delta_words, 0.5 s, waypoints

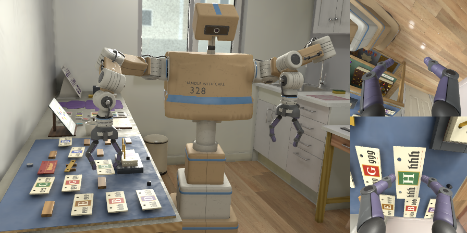R -235 444 1116, 0 100 0, 96 0 29, 54, tips 0 -36 146, 0 34 147. L 439 367 1243, 0 100 0, 75 0 -66, 68, tips 0 43 146, 0 -42 147. Base. Camera 518, 1 22 97, 100 -3 0

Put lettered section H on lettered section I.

R right 40 up 70 away 90 tipaway 0 close 14t500507499i500490498 L right 0 tipaway 0 open 1t500500500i500499500 B500500501
